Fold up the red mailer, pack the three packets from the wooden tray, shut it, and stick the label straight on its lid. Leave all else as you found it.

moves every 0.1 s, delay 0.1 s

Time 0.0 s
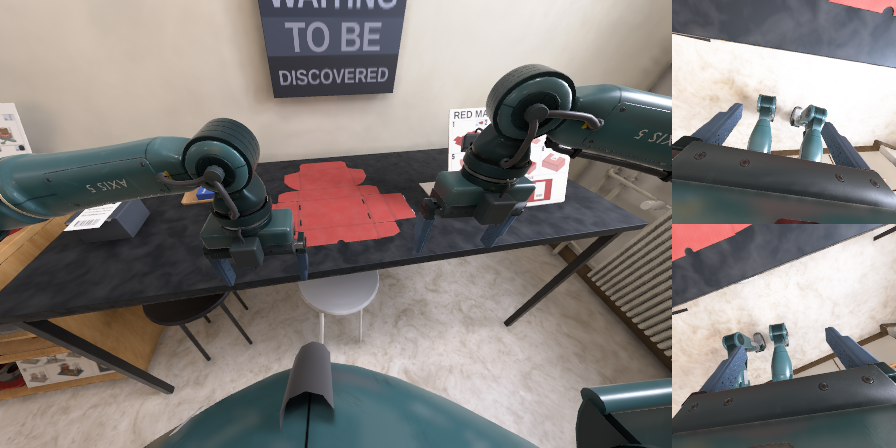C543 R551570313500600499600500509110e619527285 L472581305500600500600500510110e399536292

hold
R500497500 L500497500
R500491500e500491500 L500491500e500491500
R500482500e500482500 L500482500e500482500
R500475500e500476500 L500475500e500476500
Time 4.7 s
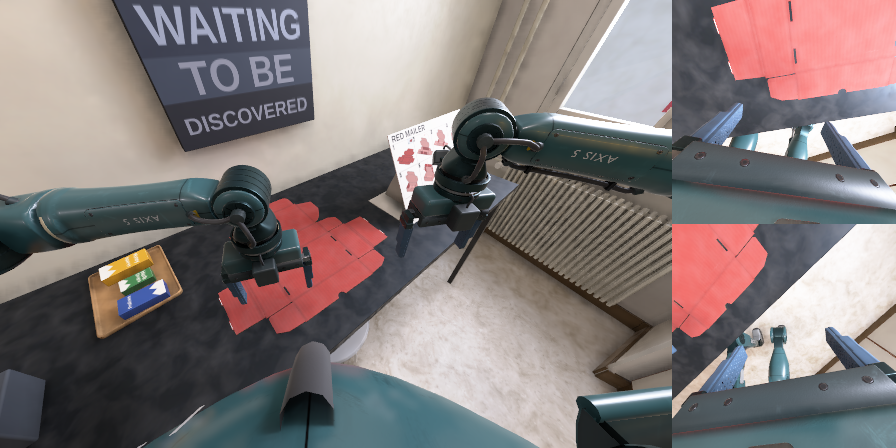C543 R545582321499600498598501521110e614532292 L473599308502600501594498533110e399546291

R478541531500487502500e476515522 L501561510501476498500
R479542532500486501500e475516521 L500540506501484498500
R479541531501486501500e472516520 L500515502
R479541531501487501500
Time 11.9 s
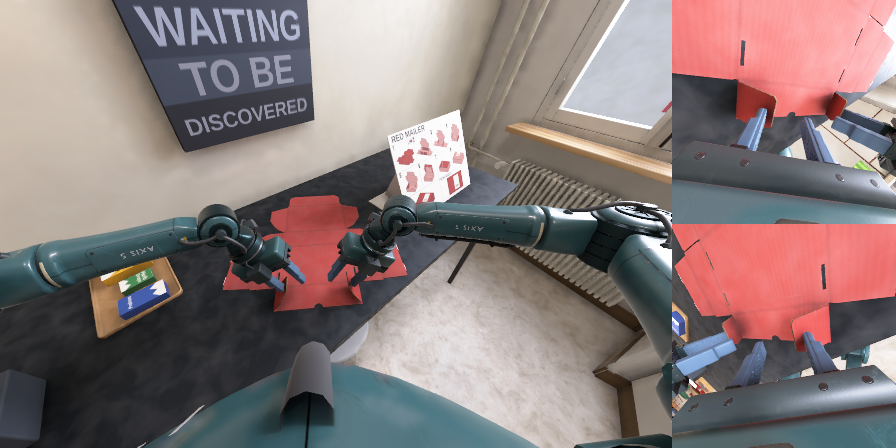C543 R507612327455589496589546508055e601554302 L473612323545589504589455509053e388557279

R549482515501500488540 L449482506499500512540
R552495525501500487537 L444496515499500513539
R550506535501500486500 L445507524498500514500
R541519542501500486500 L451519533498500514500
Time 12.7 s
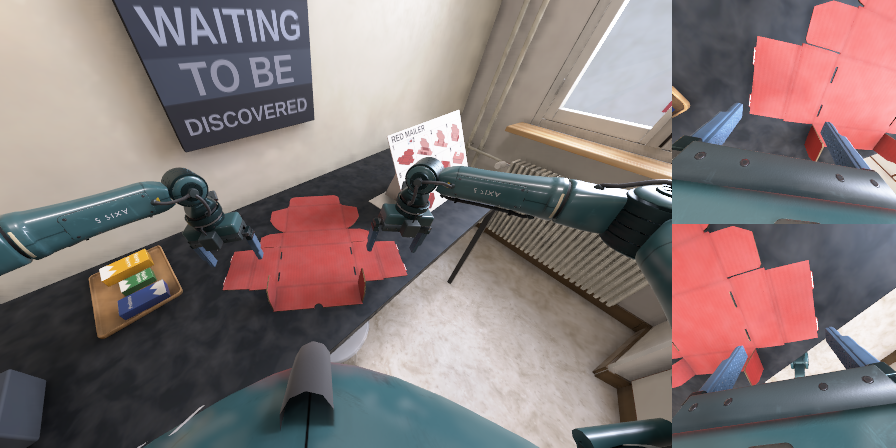C543 R539613350487599498599513509110e602548302 L437614340513599501599487509110e387550280

R501514508501500497500 L498515508501500504500
L500501501501500501500
L501500500
hold
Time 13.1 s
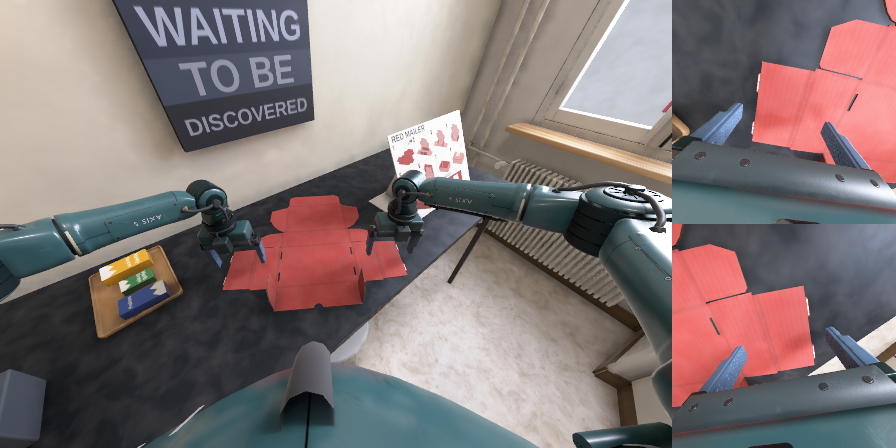C543 R541622355495600499599505509110e596551306 L435623345505600500599495509110e392553285

hold
hold
R496509498 L502508500
R493516497 L504515499
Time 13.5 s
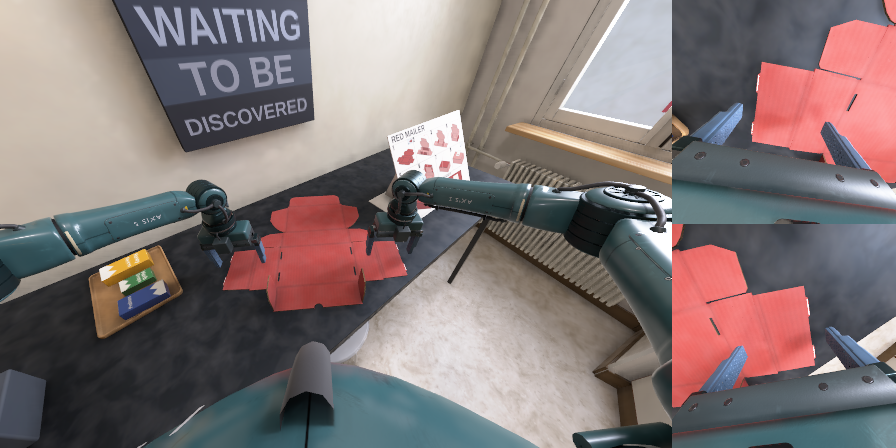C543 R540623355495600499599505509110e596551306 L435623345505600500599495509110e392553285

R493518497 L505517499
R496513499 L504512500
R496507500 L504507501
R495504500 L505503501
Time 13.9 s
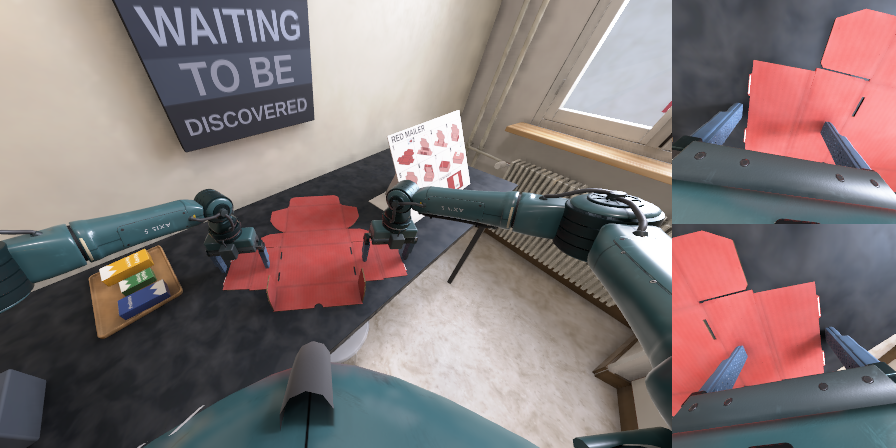C543 R538628355495600500599505509110e594554306 L437629346505600500599495510110e394556286

R493504499 L507503501
R491503499 L508502500500501499500
R492501499500500500500 L507501500500501501500
R494499499500500498500 L504498500500501502500
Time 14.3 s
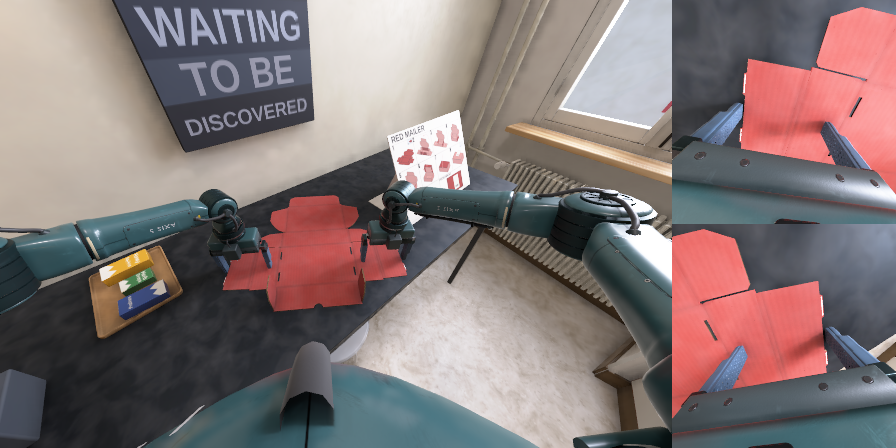C543 R537629355497600499600503509110e592554307 L438629346503600500599497510110e395556287

R496495500501500498500 L503494501500500502500
R495493499 L504492500500500501500
R493490499500500499500 L506489500500500501500
R492488499500500498500 L508488501500501502500
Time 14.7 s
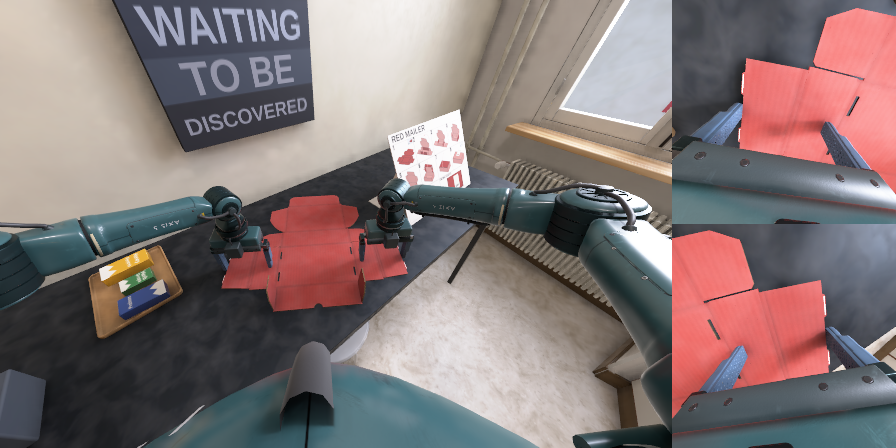C543 R536627354501600500600499509110e591553308 L439627345499600500600501510110e396555288

R490488499500499497500 L510489501500501503500
R489491499501499497500 L511491501500501504500
R490494499501499498500 L510494501500501503500
R493497499500499500500 L507497501
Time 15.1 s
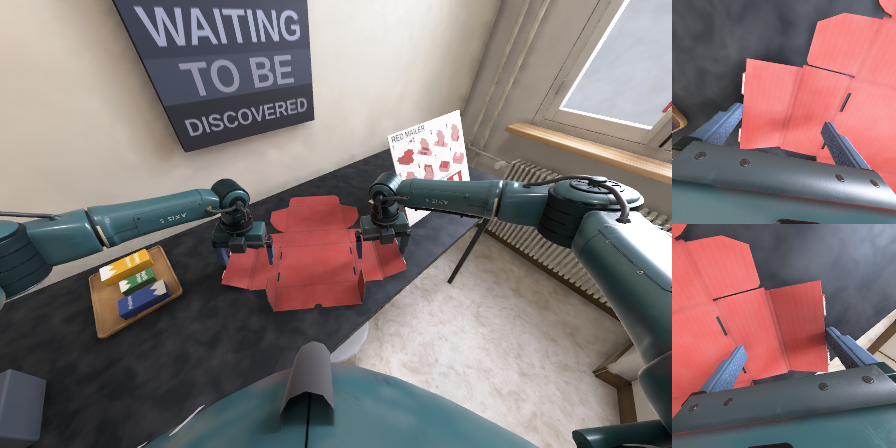C543 R535622354509600501599491509110e588550310 L440622346491600499599509510110e398552290

R501502500499499504500 L499502500500501495500
R510506501499500509486 L490506499500501491486
R517509502499500511500 L482509498501500489500
R521509502499500510472 L479509498501500490472
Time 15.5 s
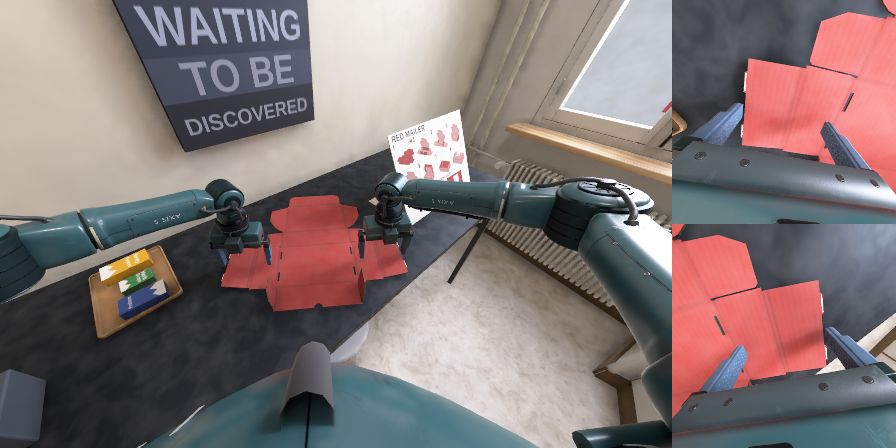C543 R537623354502600500600498509105e590550309 L438624345497600499600503509105e397553289

R516508501499500509500 L483508499501500491500
R510506501499500508500 L491506500501500492500
R504504501 L496503500
hold
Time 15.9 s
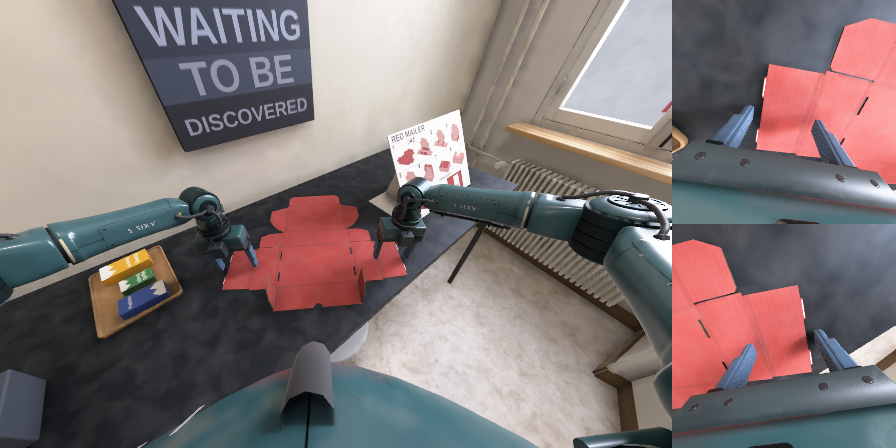C543 R543627355490599499599510509082e598553304 L432627345510600501599490509081e390555283

R500500500
hold
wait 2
R497499500500500499529 L502499500500500501529
R494498500500500498500 L505498501499500502500
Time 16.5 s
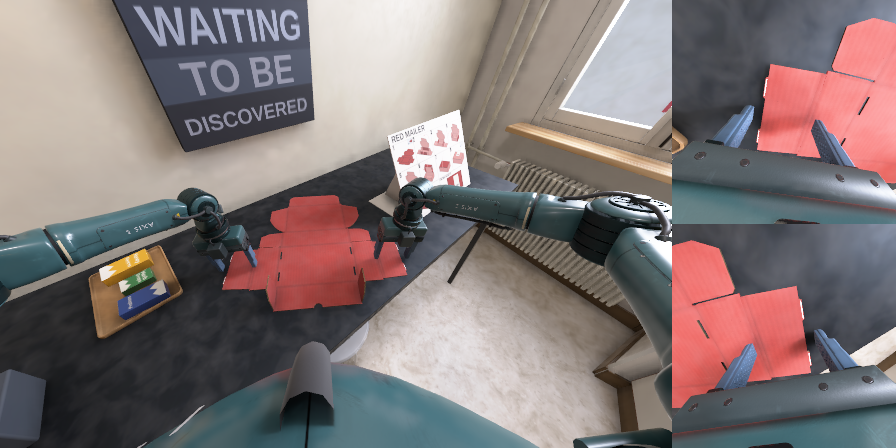C543 R543627355490599499599510509083e598553304 L432627345510600501599490509081e390555282

R493497499501500497500 L507497501499500503500
R493497500501500496500 L507497501500500504500
R493500500 L507500500
R493504499 L507505500
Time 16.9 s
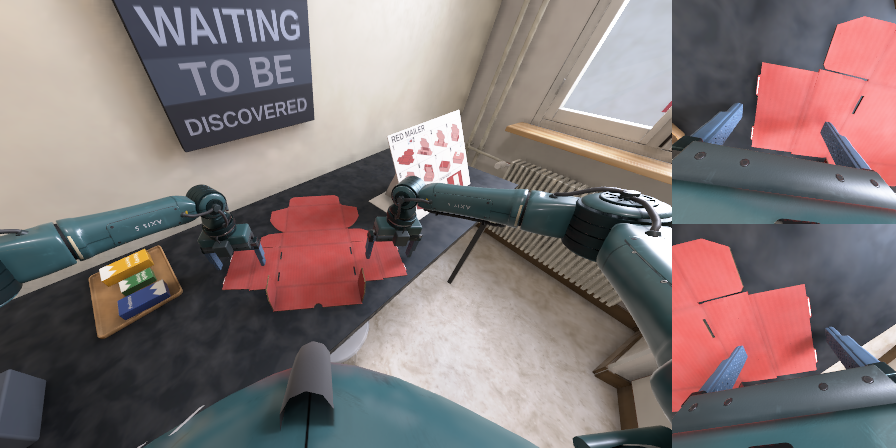C543 R540626355495600500599505509110e596553305 L435626345505600501599495509110e392555284

R495509499 L505509500
R496510499 L504510500
R496507500 L504507500
R495504499 L505503501
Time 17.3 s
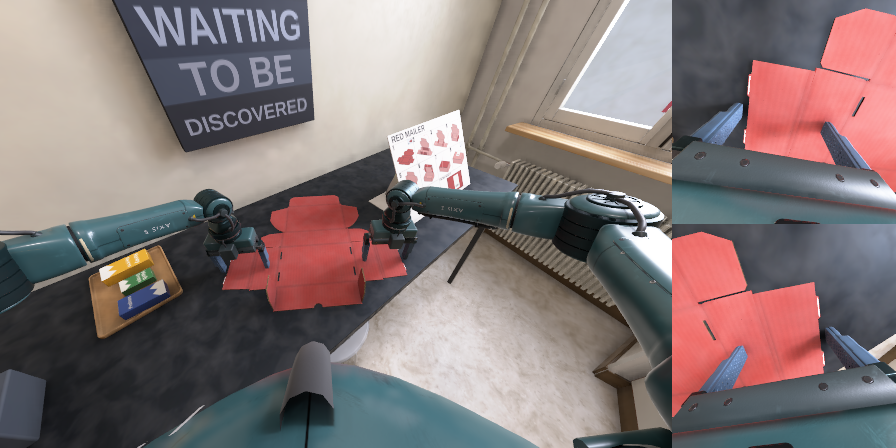C543 R538628355495600500599505509110e594554306 L436629346505600501599495509110e393556286

R492503499 L507503501
R491503499 L508502501
R492501499500500500500 L507500500500500500500
R494499499500500498500 L505498500500500503500
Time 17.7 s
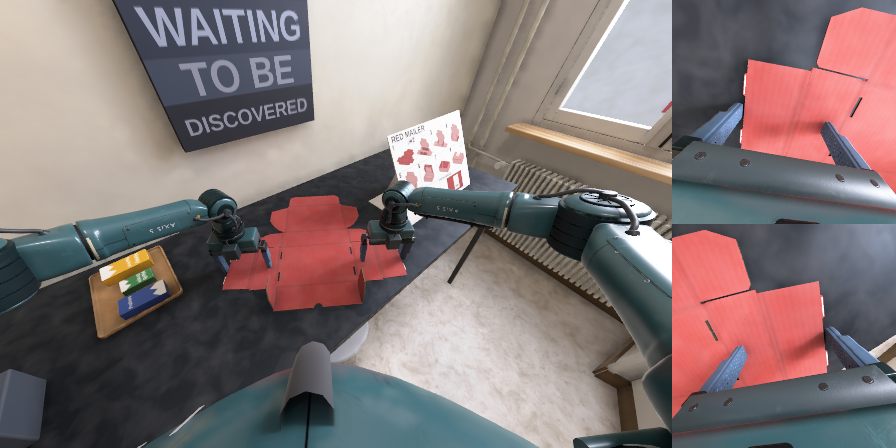C543 R537629355497600500600503509110e592554307 L438629346503600500599497510110e395556287

R496495499500500498500 L503494500
R495492499500499499500 L505491500500501501500
R493489499500499499500 L506489501500501501500
R492489499501500499500 L508489501500500502500
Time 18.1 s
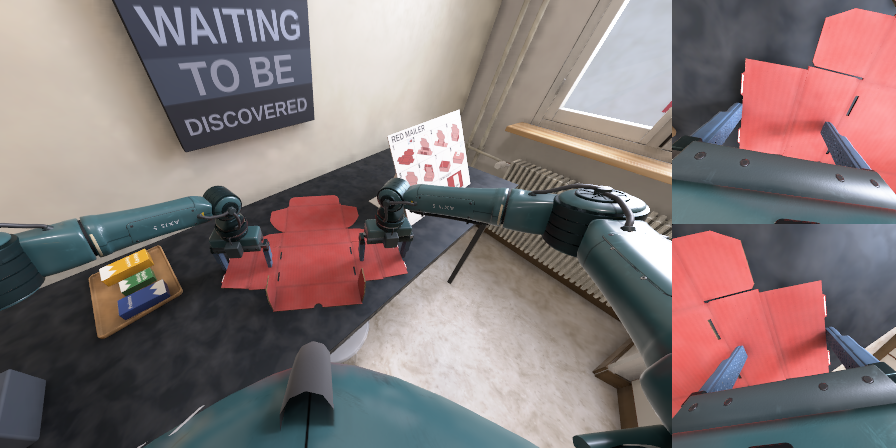C543 R536626355502600500600498509110e590553308 L439626346499600500600501509110e396555288

R490489499501500499500 L509490501500500502500
R490491499500499499500 L510491501
R491495499 L508494501500501499500
hold
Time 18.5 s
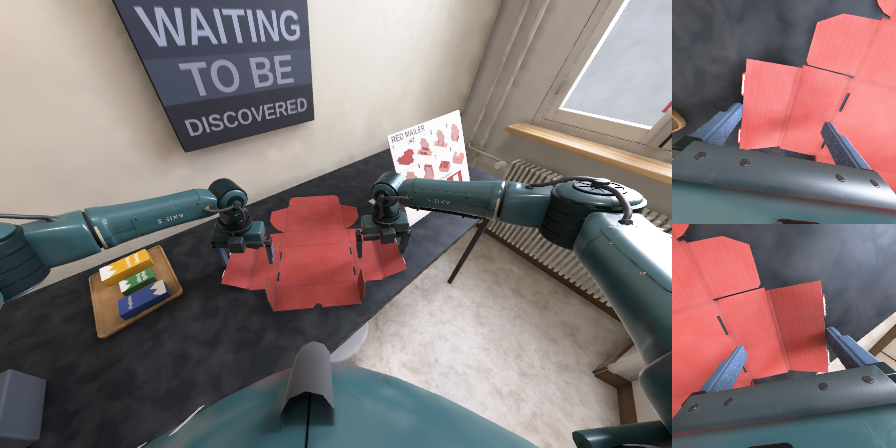C543 R535622355506600500599494509110e588551309 L440622346494600500599506510110e398553290

hold
L505501500
R494499499 L506500500
R491496499499500507500 L508497500500501494500
R488492499499500511500 L511493501501501490500
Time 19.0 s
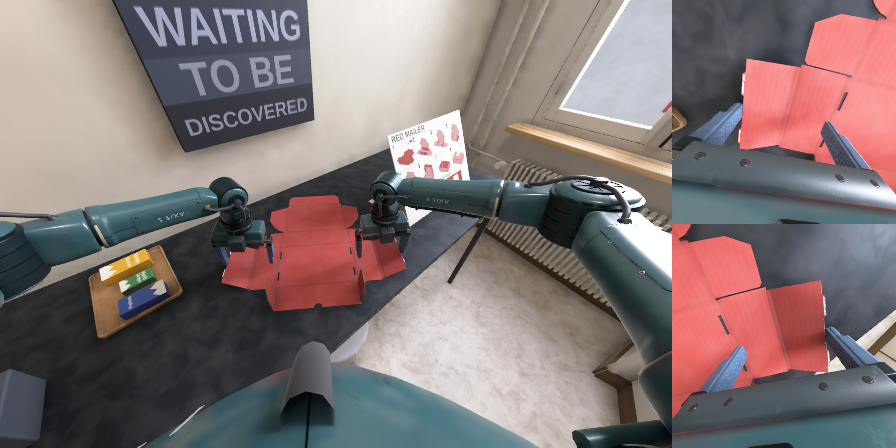C543 R534622354506600500599494509110e588550310 L440622346494600499599506510110e398553290

R484490498499499512500 L514492501501501488500
R482491498499499510486 L516492501501501489486
R481495497 L517495501500501493500
R485498498500499502477 L514498501500500498476
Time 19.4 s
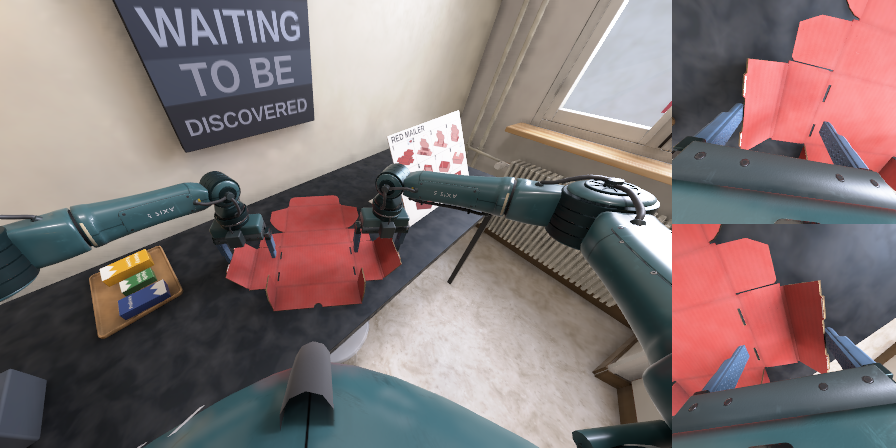C543 R530618354494600499599506509100e590550309 L444618346506600501599494510101e396552288

R487499498500499497500 L513499501500500503500
R488501499501500493500 L513502501499501507500
R486505499501500490500 L514505502499501511500
R485507499502500487500 L515506501499500513500
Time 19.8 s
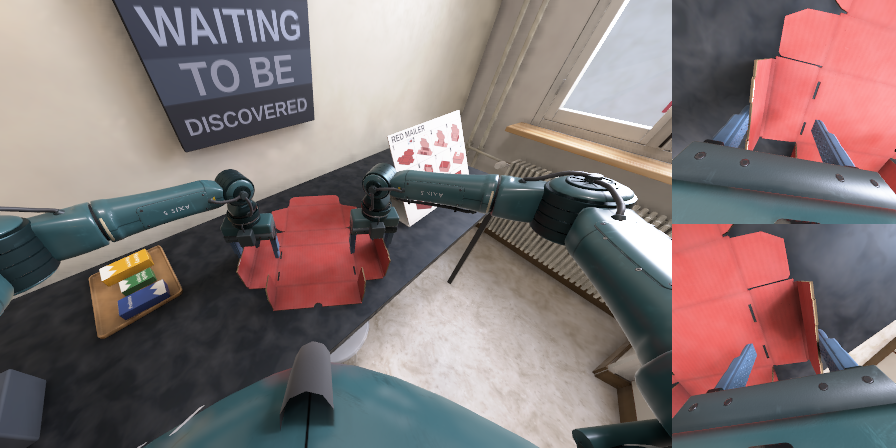C543 R525618353501600500600499509082e585549311 L449618347499600499600501509082e400552291

R485507499502500487500 L514507501499500513500
R487506499502500489500 L513506501499500511500
R492504499501500493500 L509504501500500507500
R498502500500500499500 L502501500500500501500
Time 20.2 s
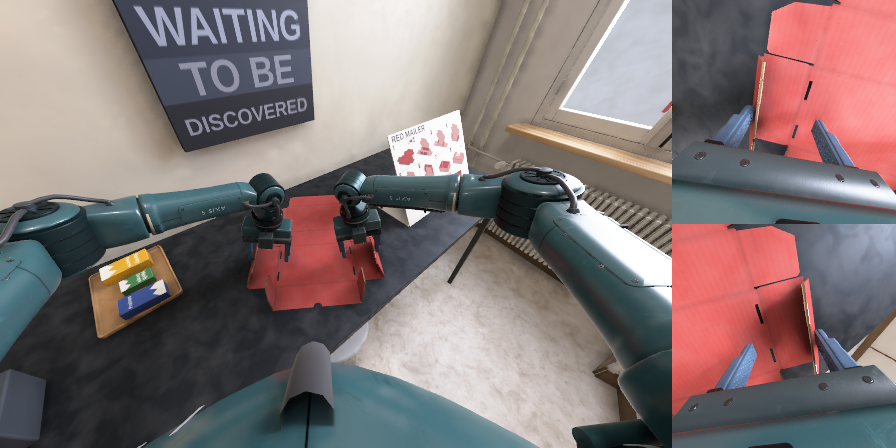C543 R520620353518598502598481509082e573549314 L455621347482598498598518509082e411552298

R514499501499500508500 L485499499501500492500
R529497503498500515500 L470497498501500485500
R540496504498500517500 L460496497501500483500
R539492504498500515500 L462492497501500485500
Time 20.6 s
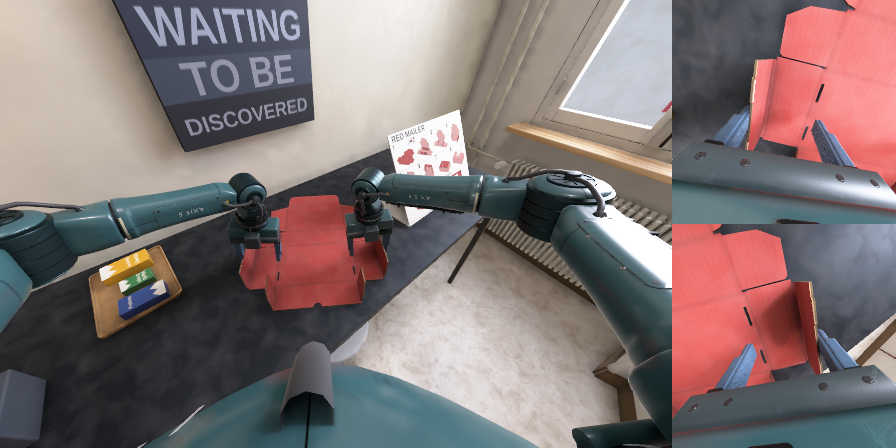C543 R527619354506600500599494509082e581549312 L447620346494600499599506509082e404552294

R520472505499500509500e526488490 L480473501501500491500
R496454509500500503528e499477503 L502454509500500497528
R478460526 L517460529
R472480543 L520480547
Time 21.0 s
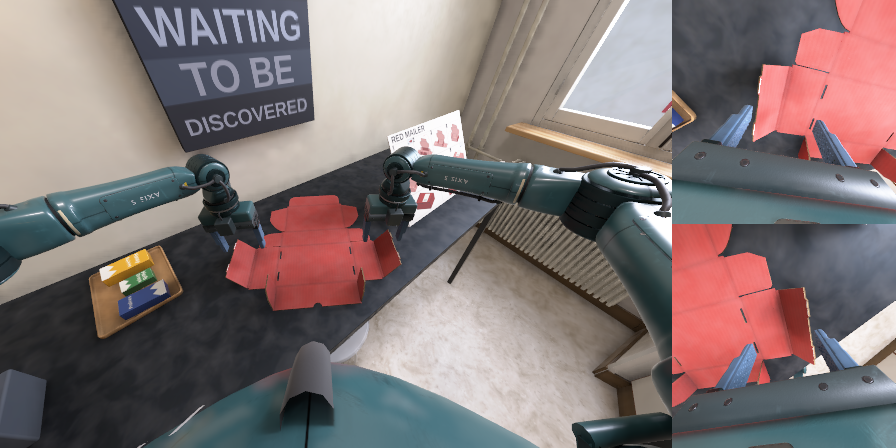C543 R532607357494600500599506509087e593546308 L441607349506600501599494509089e394549287

R472503549 L519503553
R475517545 L517516549
R482536528 L513536531
R488552512 L509552513
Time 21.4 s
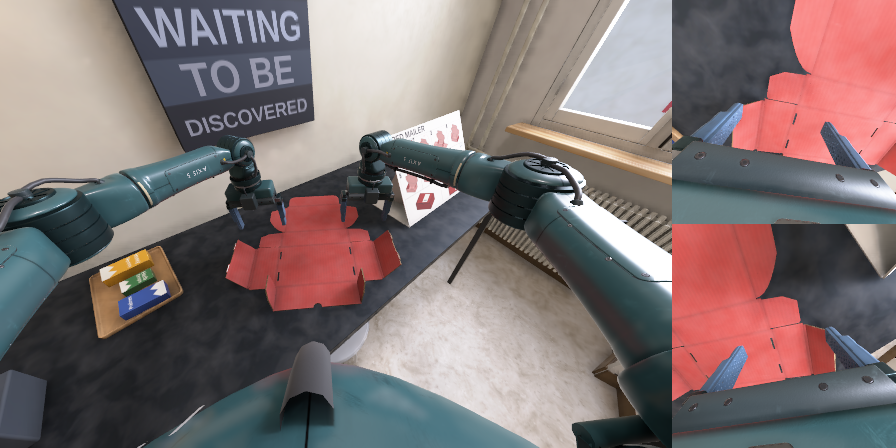C543 R522609375494600499599506509110e570546315 L448609369506600500599494509110e414548300

R495543502 L504544503
R498520500 L502520501
hold
hold
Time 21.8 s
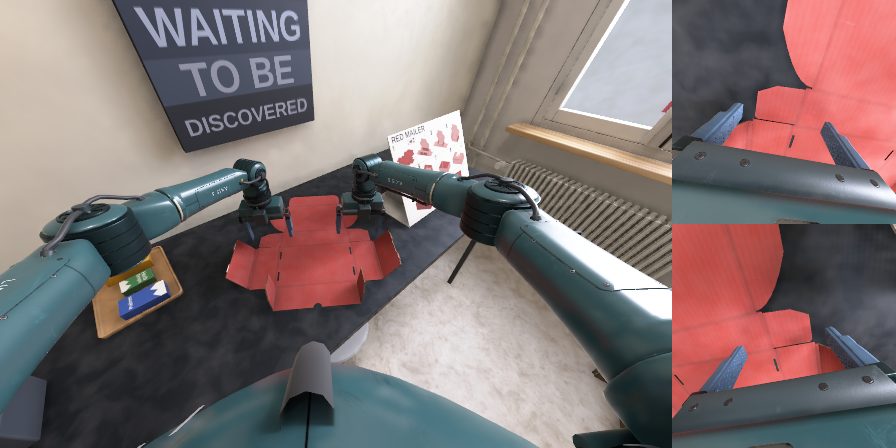C543 R520622377494600499599506509110e562554315 L450623371505600500599495509110e422555302

R497509500 L502509501
R494516500 L504516502
R494518499 L505517502
R496513500 L503512501
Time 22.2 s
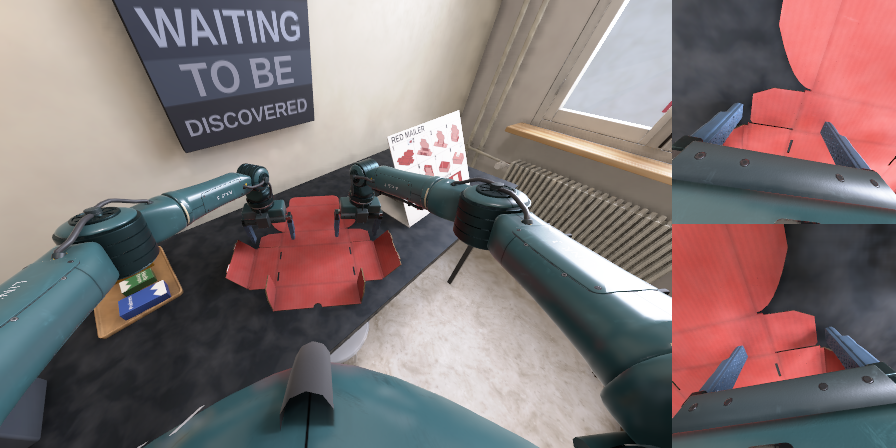C543 R518627377494600499599506509110e559555315 L451627371505600500599495509110e425557302

R496506500 L504506500
R495502500 L505502500
R494502499 L506502501
R493501499 L507501501
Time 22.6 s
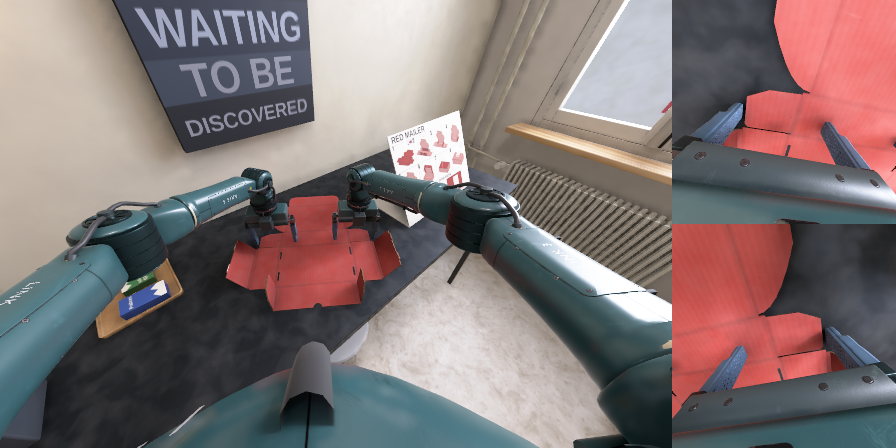C543 R517629377495600499600505509110e556557314 L453629372505600500599495510110e427558302

R494501499
hold
R496499500500499498500 L504499500500501502500
R496497500501499496500 L504497500500501504500
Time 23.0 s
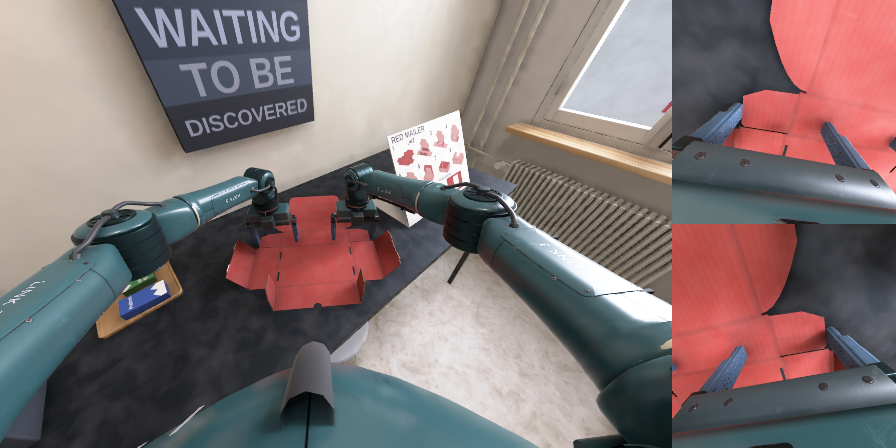C543 R516629377496600499600504509110e555557314 L453629372504600500599496510110e428558302

R495492499500500500500 L505492500500500500500
R493488499499500506500 L507488500501500494500
R491483499499500511500 L509483501501501489500
R488479498499499515500 L511479501501501485500
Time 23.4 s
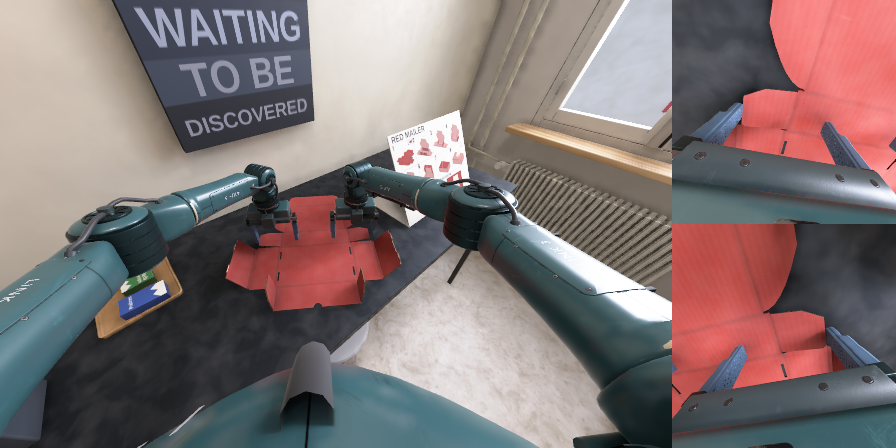C543 R516626377496600499600504508110e555556315 L454626371504600500599496510110e428557303

R486476498498499518500 L515476501501501482500
R483476498498499521500 L517476501502500479500
R480477497498500522500 L520477501502501478500
R482480497497500520500 L518480501501501479500
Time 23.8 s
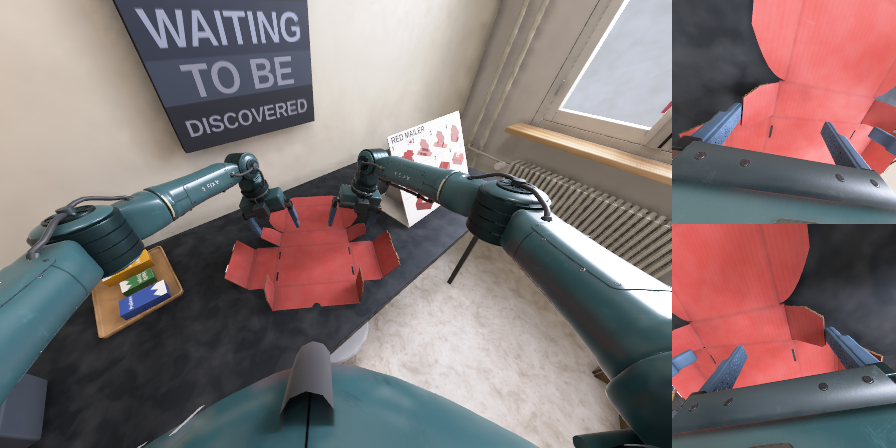C543 R512616377472596498596528509110e565554315 L458616372528596503596472509110e420555301

R491486499498500513500 L509486501501500487500
hold
hold
hold
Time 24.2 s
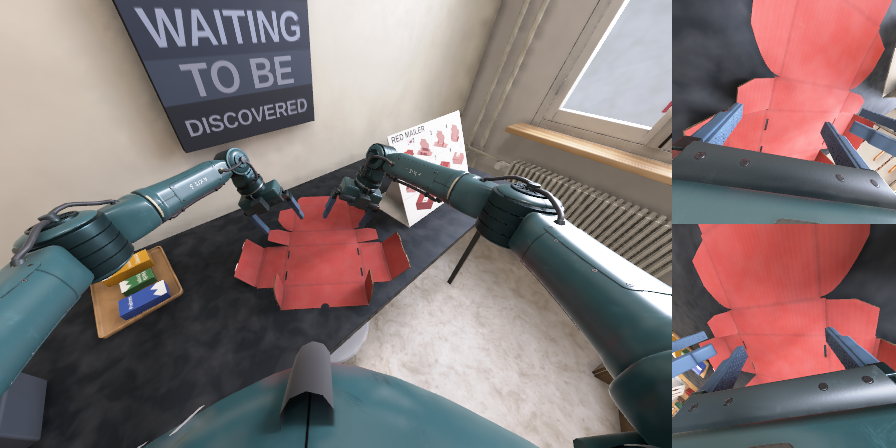C543 R508611376458591496590542508110e569555314 L461611372542591504590458508110e416556299

R511507501501501493500 L496507500499500507500
R522514501502501486500 L493514500499501514500
R528517501502501483500 L493517500499502517500
R529518501501501482500 L492517500499502518500
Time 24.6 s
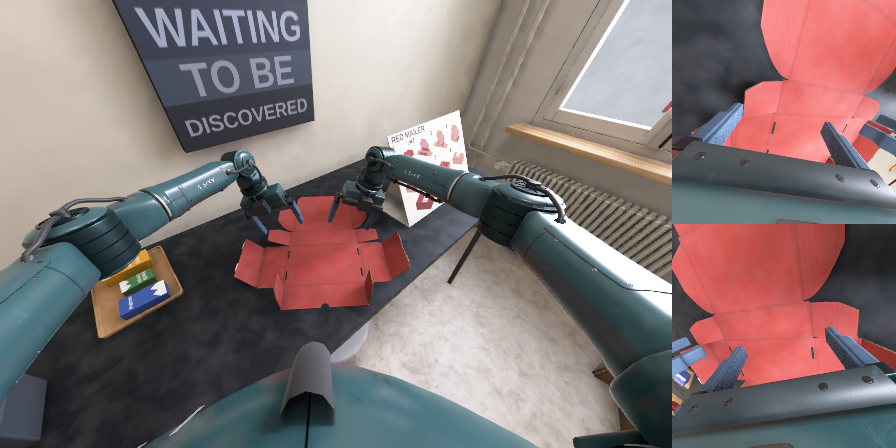C543 R514615376470595498595530508110e569554314 L460615372530595502595470508110e419556300

R529518501501501482500 L491518500499501518500
R526518500502501483500 L491518501499501517500
R514519500501501489500 L497519500500501511500
R501520499 L504519500
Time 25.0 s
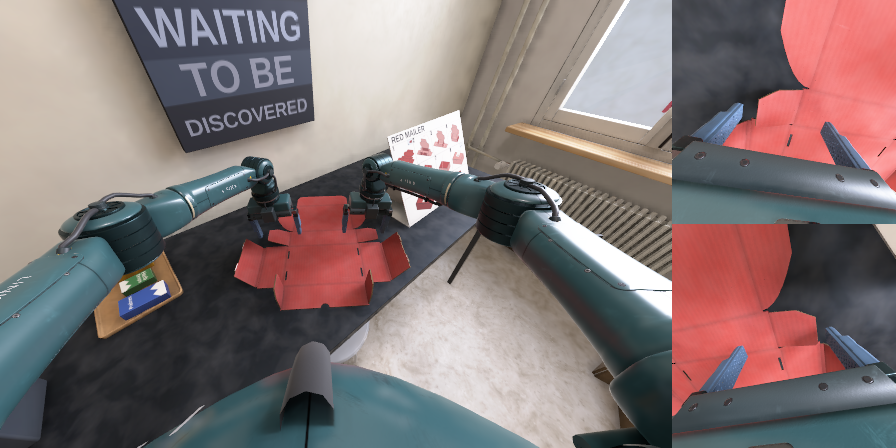C543 R525622376493600500600507506110e568554314 L456623372507600500600493506110e427555303

R496518499 L505517500
R496513500 L504513500
R496506500 L504506500
R495502500 L504502500
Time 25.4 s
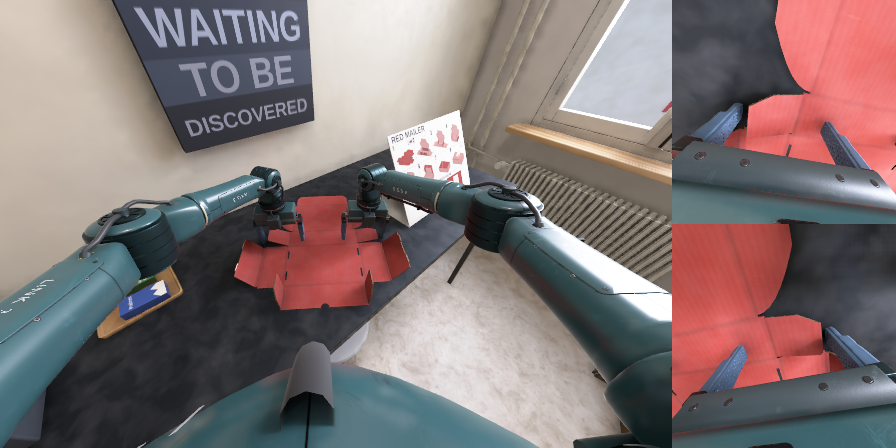C543 R524629376495600499600505506110e564557314 L458629372505600500600495506110e431558303

R494501499 L506501501
R493501499 L505501501
R495501499 L505500501
R497501500 L503500500500500500500
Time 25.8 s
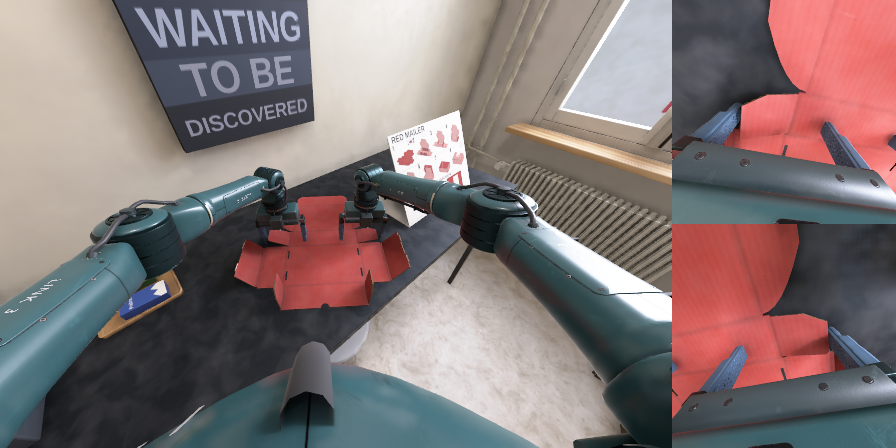C543 R522629376496600499600504506110e562557314 L460629373505600500600495506110e433558303

R498499500501500498500 L501499500500500502500
R498497500501500496500 L500497500500500504500
R497493500500500499500 L501492501500500501500
R497488500499500505500 L503488500500500496500
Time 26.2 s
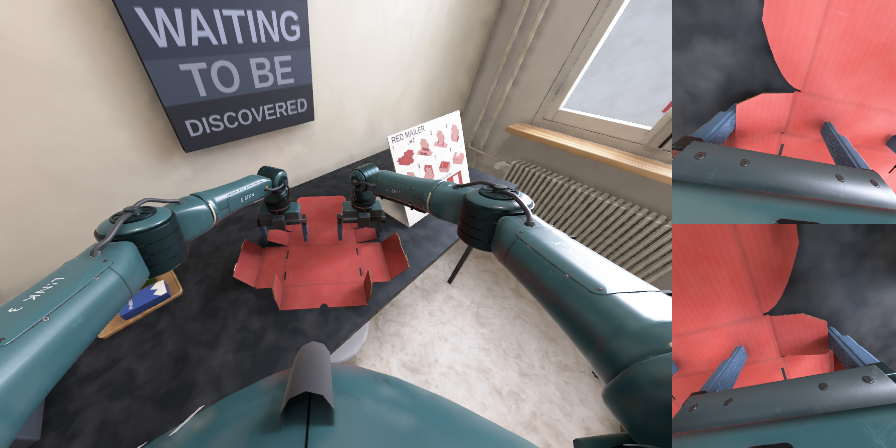C543 R521628376499600500600501506110e561556314 L460628372501600500600499506110e435558304

R495483500499500510500 L504483500500500491500
R494480500499500514500 L506480500500500487500
R492477500499500517500 L508478501500500483500
R491476499499500518500 L510477500501500481500
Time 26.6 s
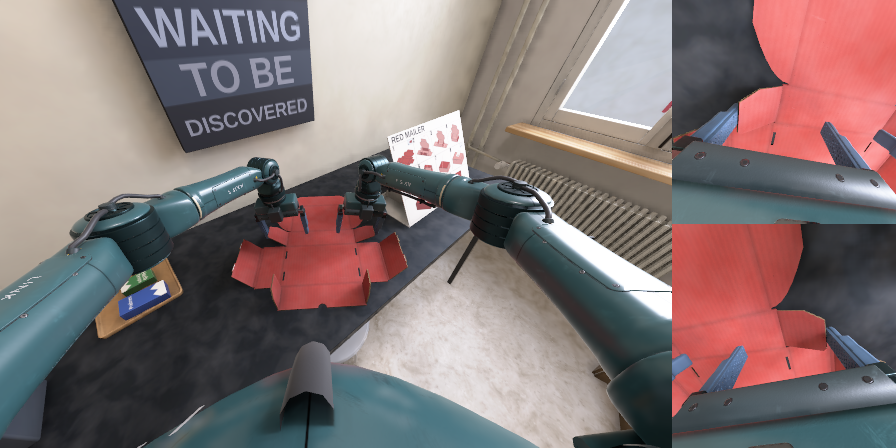C543 R519621376484599499598516506110e566555314 L463621373516599501599484506110e430556303

R489477499499500519500 L512477500501500481500
R488479499498500518500 L512478500501500482500
R492486499499500512500 L508486501500500488500
hold
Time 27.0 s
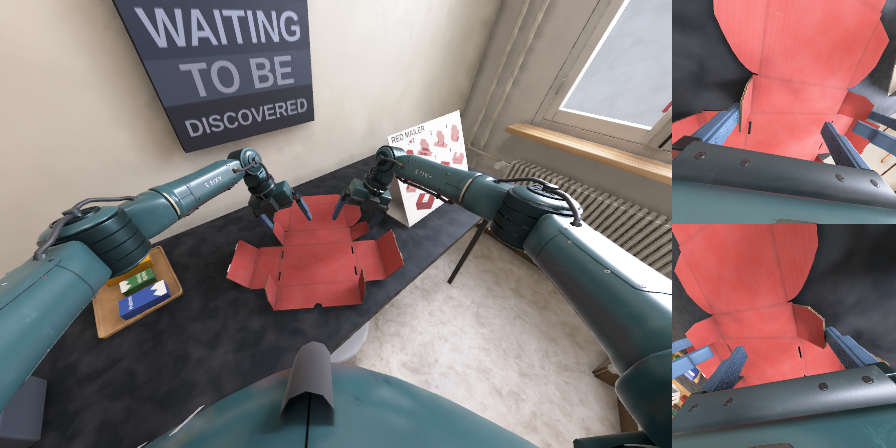C543 R514612375459591497591541506110e574555313 L467612373541591503591459506110e422556301

R499500500
hold
hold
R505498503500500499500 L477498501500499501500
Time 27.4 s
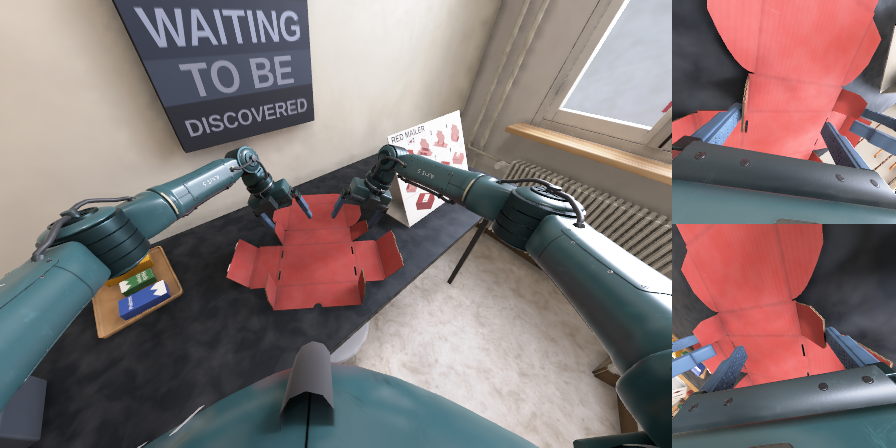C543 R514611375458591498590542506110e575555313 L467611373542591502590458506110e421556301

R511500506500499497500 L455500502500499503500
R515516507500499494500 L456516503500499505500
R513533506500500493486 L476533503500500507486
R502532504500500495500 L499532503500500506500
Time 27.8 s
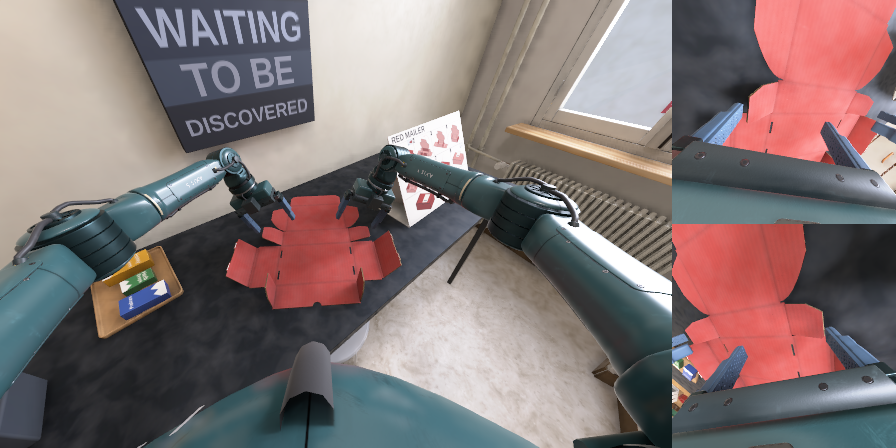C543 R519615378463593497593537507110e574555313 L453615374538593503592462507108e417556300

R487515500501500498474 L514515502500500502478
R485496499501500501500 L515497501500500499500
R490485499500500504478 L510485500500500496480
R491481500499500506500 L509481501500500494500
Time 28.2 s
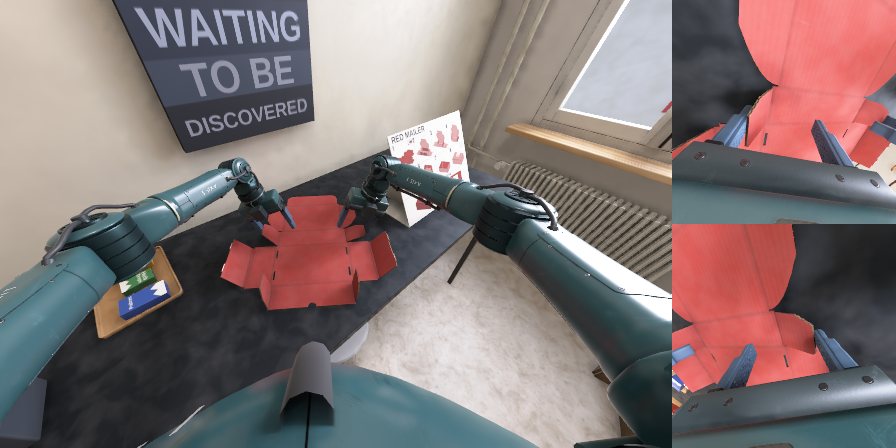C543 R515620378464593498593536507077e569558313 L457620375536593502593464507077e422558301

R488482499499500507480 L511482501501500493480
R483488498499500507500 L518489501501500493500
R480495498500500507485 L521496501500500493486
R476504498 L525504501
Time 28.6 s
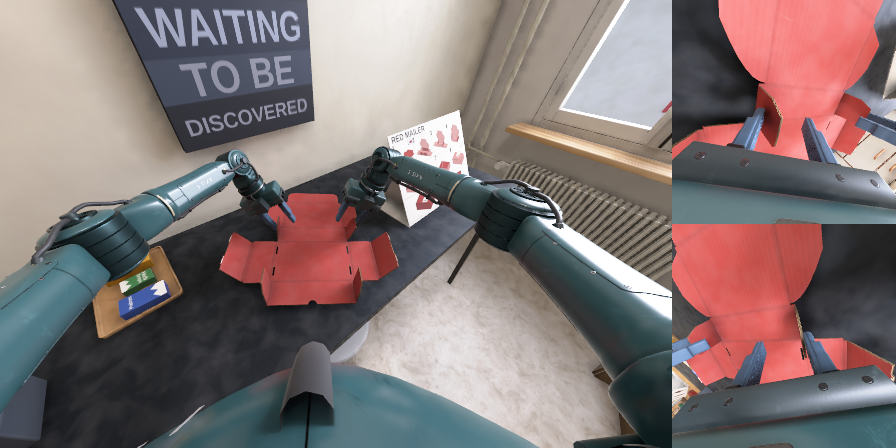C543 R510613378456590497589545506048e569556314 L462614375544590503589456506049e421557301

R475511498 L525510501
R477516498 L523515501
R482519498 L518519501
R489519499 L511519501
